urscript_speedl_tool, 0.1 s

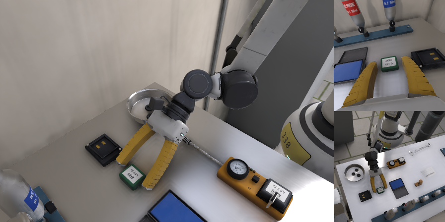R -71 475 293, -57 56 -60, -73 -1 68, 73. Camera 492, 1 68 74, 100 -2 0

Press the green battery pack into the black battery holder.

speedl(in_tool([0.000, 0.000, 0.000, 0.00, 0.00, 0.00]), a=5)
rq_move(88)
